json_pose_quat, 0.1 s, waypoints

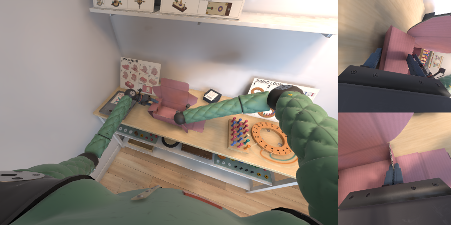R 745 -35 54, 73 -17 -66, -23 -97 0, 2. L 799 231 82, 26 -74 -62, -15 -66 73, 70. Head 8 50. Camera 138 12 800, 63 9 -77, 14 -99 0
{"right": {"position": [0.745, -0.035, 0.054], "rotation": [0.049, 0.906, -0.106, 0.407], "gripper": 0.002}, "left": {"position": [0.799, 0.231, 0.082], "rotation": [0.410, 0.899, -0.016, 0.153], "gripper": 0.070}, "head": [0.138, 0.878]}

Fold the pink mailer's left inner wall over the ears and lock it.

{"right": {"position": [0.745, -0.034, 0.048], "rotation": [0.047, 0.910, -0.102, 0.400], "gripper": 0.000}, "left": {"position": [0.793, 0.206, 0.087], "rotation": [0.365, 0.917, -0.028, 0.161], "gripper": 0.063}, "head": [0.150, 0.875]}
